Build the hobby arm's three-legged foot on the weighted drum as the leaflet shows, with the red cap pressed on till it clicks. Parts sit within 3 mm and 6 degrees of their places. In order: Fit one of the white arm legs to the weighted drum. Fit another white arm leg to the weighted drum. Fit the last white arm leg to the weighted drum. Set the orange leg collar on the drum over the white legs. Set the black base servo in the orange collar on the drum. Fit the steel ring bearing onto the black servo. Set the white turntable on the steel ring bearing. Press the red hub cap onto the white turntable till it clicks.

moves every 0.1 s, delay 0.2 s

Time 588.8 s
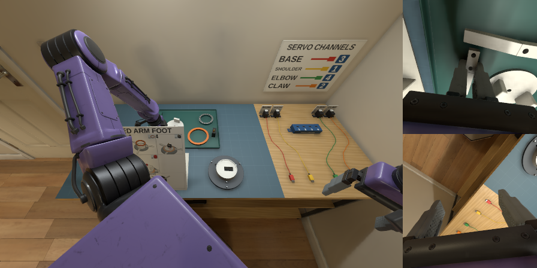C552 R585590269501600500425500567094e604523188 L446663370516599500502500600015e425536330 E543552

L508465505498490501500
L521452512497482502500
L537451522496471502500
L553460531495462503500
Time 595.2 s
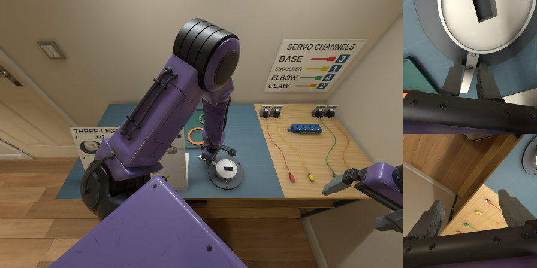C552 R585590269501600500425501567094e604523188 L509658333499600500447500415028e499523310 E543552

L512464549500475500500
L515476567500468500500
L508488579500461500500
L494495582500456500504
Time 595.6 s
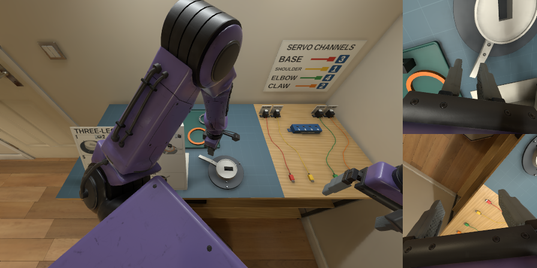C552 R585589269501600500425500567094e604523188 L512646346500600500467500406028e499519306 E543552

L470498573501451500500
L447499559501448500500
L429499543501446500500
L418500530501445500500
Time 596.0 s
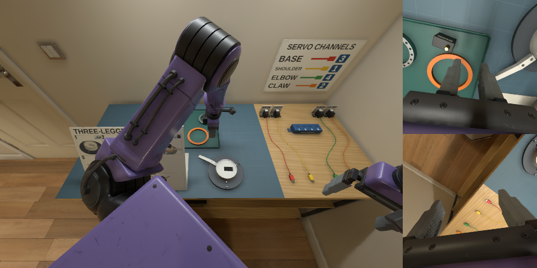C552 R585590269501600500425500567094e604523188 L505645369499600499517500401032e499527314 E543552

L414500521501445500500
L412501515501445500500
L412500513501447500500
L411500512500449500500
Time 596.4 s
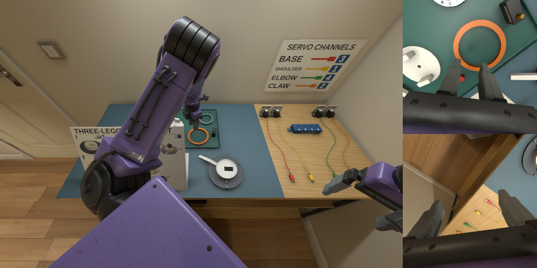C552 R585590269501600500425500567094e604523188 L480645378500600500570500428032e491528323 E543552

L411501512500453501500
L412504512500457501500
L418510511500463501500
L427515510500470500500
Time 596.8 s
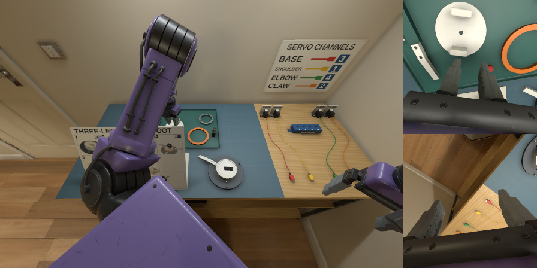C552 R585589269501600500425500567094e604523188 L452645381500600500597500474032e479530330 E543552

L449514506500481500500
L472509504
hold
L498500500501499501500
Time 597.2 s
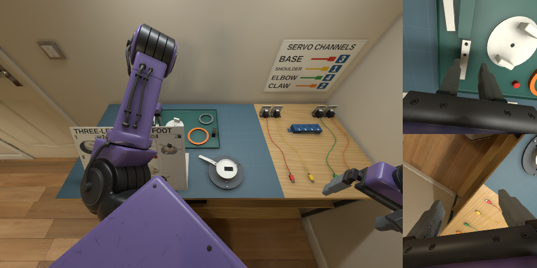C552 R585589269501600500425501567094e604523188 L433649383501600500600499501032e469535336 E543552

hold
hold
hold
L500514500
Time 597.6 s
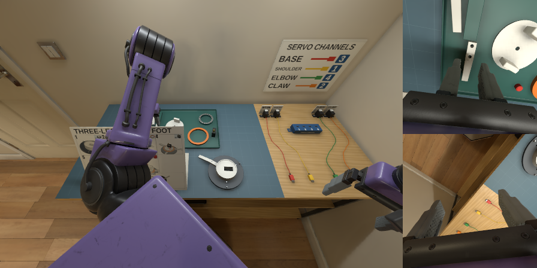C552 R585590269501600500425500567094e604523188 L432649383500600500600500502032e469535337 E543552

L500526499
L500534499
L499531500
L500521500
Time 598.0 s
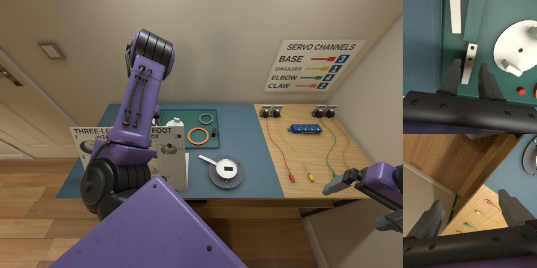C552 R585590269501600500425500567094e604523188 L432655383500600500600500501032e468539339 E543552

L500511500500500500468
hold
hold
L500500500
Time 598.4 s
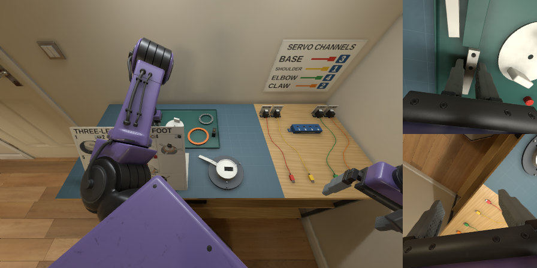C552 R585589269501600500425500567094e604523188 L432661383500600500600500501015e467542340 E543552

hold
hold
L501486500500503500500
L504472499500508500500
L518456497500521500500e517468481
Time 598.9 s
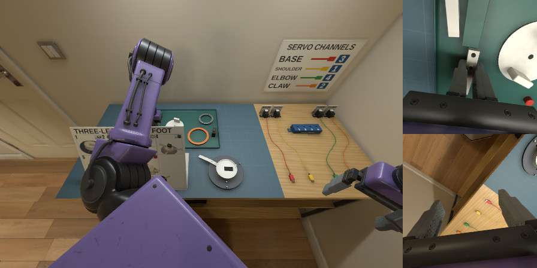C552 R585590269501600500425501567094e604523188 L432660383500600500600500501015e467542340 E543552

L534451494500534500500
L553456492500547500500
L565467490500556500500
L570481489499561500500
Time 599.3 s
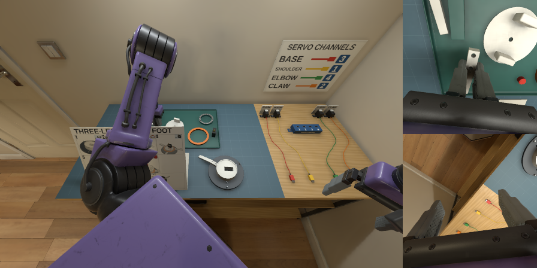C552 R585590269501600500425501567094e604523188 L440647382500600501596500471016e473531333 E543552

L570490489499563500500
L567496489499563500500
L565498489500563500500
L562499487500563500500
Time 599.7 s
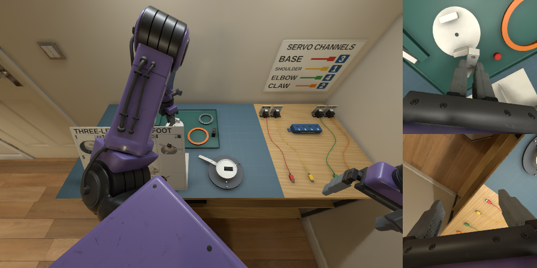C552 R585590269501600500425501567094e604523188 L462642379500600500557500418015e480524326 E543552

L560499486500563500500
L558500483500563500500
L556500482500563499500
L554500479499563499500
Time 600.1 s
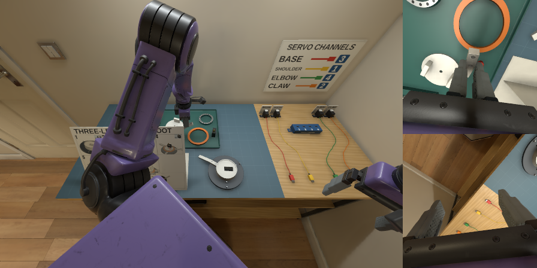C552 R585590269501600500425501567094e604523188 L481642376499600500491500400015e484522322 E543552

L553500477499563499500
L552500473499563500500
L551499471500563500500
L551499468500563500500
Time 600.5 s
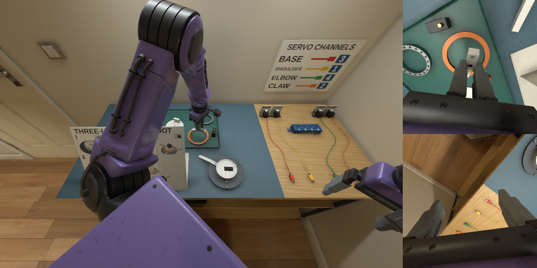C552 R585590269501600500425501567094e604523188 L499642369500600500429500429015e486520319 E543552

L550500465500563500500
L550500462500563500500
L550500459499562500500
L551501456499562500500
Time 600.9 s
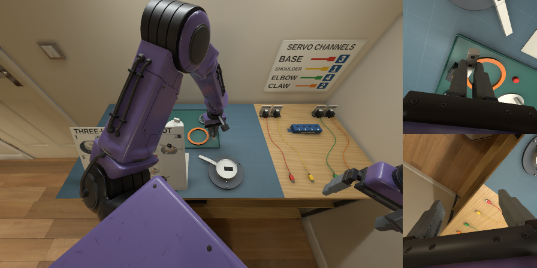C552 R585590269501600500425501567094e604523188 L515642359499600501400499491015e489519316 E543552

L553503452499562500500
L556508449500561499500
L557514448500558499500
L548523456500549499500
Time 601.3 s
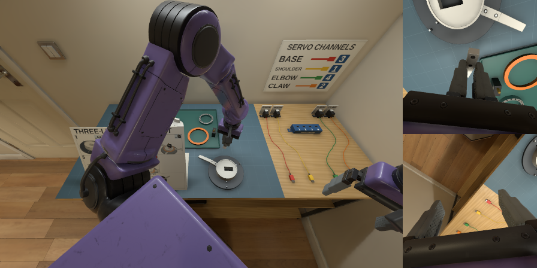C552 R585590269501600500425501567094e604523188 L532642345499600501417499556015e493520313 E543552

L536531467499537500500
L521536481499522500500
L510536491
L503526497500504499500
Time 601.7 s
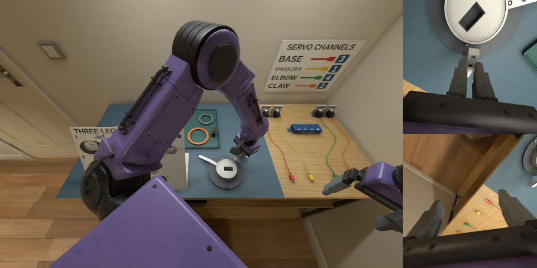C552 R585590269501600500425500567094e604523188 L545651333499600500451499587015e501527313 E543552

L500515499
hold
hold
hold
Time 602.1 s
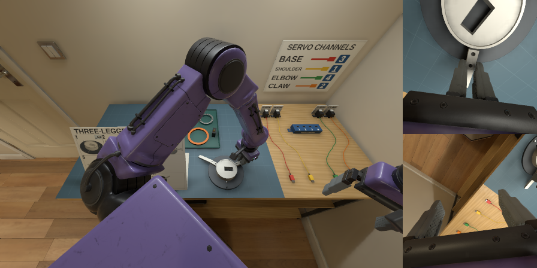C552 R585590269501600500425501567094e604523188 L546657332500600500454500589015e504532314 E543552

hold
L501498502503500494500
L502495503506500488500
L502493503506499488500
hold
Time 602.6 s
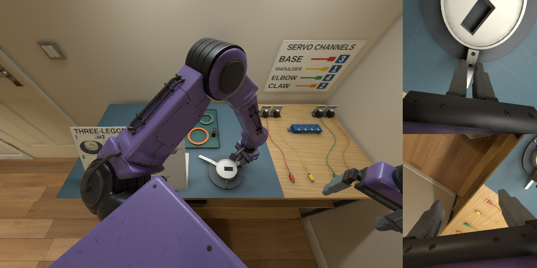C552 R585590269501600500425500567094e604523188 L546657332503600502454500589015e504530313 E543552

hold
hold
hold
hold
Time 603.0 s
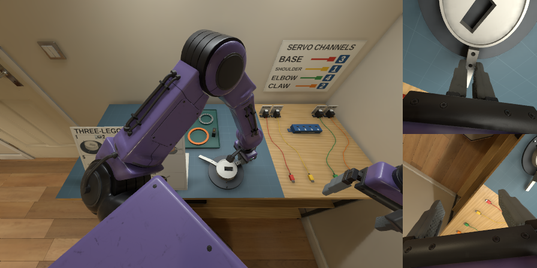C552 R585590269501600500425500567094e604523188 L546656333512599506454500589015e503528312 E543552

hold
hold
L499500500
hold
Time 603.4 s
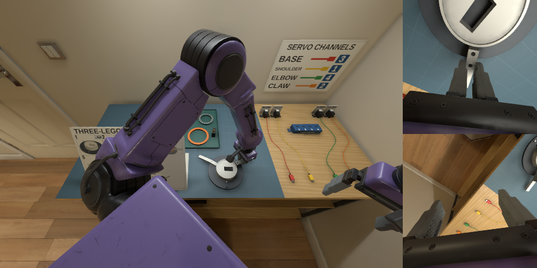C552 R585589269501600500425500567094e604523188 L546656333512599506453500589015e503528312 E543552

hold
hold
hold
hold
L500501499501500499500
